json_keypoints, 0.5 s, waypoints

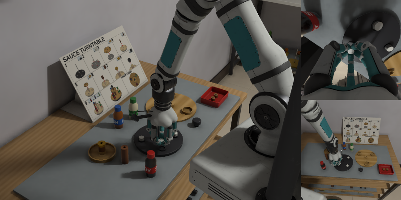R 465 0 72, 0 0 -100, 13 -99 0, 14, tips 0 -16 146, 15 -5 146, 9 12 146, -9 12 146, -14 -5 146. Base. Camera -256 758 931, 60 -58 -55, -70 -72 0
{"arm": {"points": [464.2, -0.4, 191.6, 462.3, 17.1, 71.7, 466.7, -17.0, 71.6], "thumb": [0.0, -15.5, 145.7], "index": [15.1, -5.0, 146.3], "middle": [9.2, 12.3, 145.9], "ring": [-8.9, 11.6, 146.0], "little": [-14.0, -4.7, 146.3]}, "base": [0.0, 0.0, 0.000]}

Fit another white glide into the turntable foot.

{"arm": {"points": [462.4, -6.2, 188.8, 461.4, 3.4, 68.8, 463.9, -16.5, 68.9], "thumb": [0.0, -5.8, 140.3], "index": [0.0, 0.7, 137.3], "middle": [0.6, 0.6, 137.4], "ring": [-1.5, -0.1, 138.0], "little": [0.0, -0.5, 138.2]}, "base": [-0.1, -0.2, 0.000]}
